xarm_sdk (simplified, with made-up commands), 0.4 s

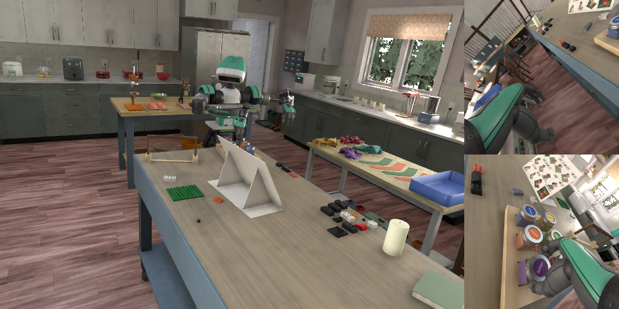R 450 -93 100, -1 -1 -100, 75 -66 0, 54, tips 16 12 124, 23 81 126, 5 81 125, -10 43 56, -22 42 51. L 439 276 193, -1 0 -100, -100 0 1, 61, tips 15 -9 124, 24 -84 125, 6 -85 125, -10 -40 66, -22 -39 59. Base. Camera 2387 -1125 770, -84 42 -34, 42 90 8
right.set_servo_cartesian([450.3, -93.0, 99.9, -180.0, 0.7, 48.3])
right.set_gripper_position(479)
right.move_thumb(15.7, 12.2, 124.4)
right.move_index(23.4, 81.1, 125.6)
right.move_middle(5.4, 81.3, 125.5)
right.move_ring(-10.1, 43.3, 55.7)
right.move_little(-21.9, 41.6, 51.0)
left.set_servo_cartesian([439.4, 276.1, 192.8, 179.6, 0.1, -90.0])
left.set_gripper_position(537)
left.move_thumb(14.8, -8.8, 124.0)
left.move_index(23.8, -84.3, 125.5)
left.move_middle(5.8, -84.6, 124.9)
left.move_ring(-9.8, -40.1, 65.8)
left.move_little(-21.6, -39.3, 59.4)
base.move(0.0, 0.0, 0.0)

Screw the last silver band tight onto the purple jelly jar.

right.set_servo_cartesian([450.3, -92.6, 98.5, -179.8, 0.7, 76.9])
right.set_gripper_position(576)
right.move_thumb(15.0, 5.2, 124.5)
right.move_index(23.5, 87.5, 125.6)
right.move_middle(5.8, 87.7, 125.5)
right.move_ring(-10.1, 42.9, 56.5)
right.move_little(-21.2, 40.8, 51.3)
left.set_servo_cartesian([439.4, 275.9, 192.8, 179.6, 0.1, -90.0])
left.set_gripper_position(538)
left.move_thumb(14.8, -8.4, 123.9)
left.move_index(23.8, -83.9, 125.5)
left.move_middle(5.8, -84.7, 124.8)
left.move_ring(-9.8, -40.2, 65.3)
left.move_little(-21.5, -39.8, 59.1)
base.move(-0.1, -0.1, 0.0)
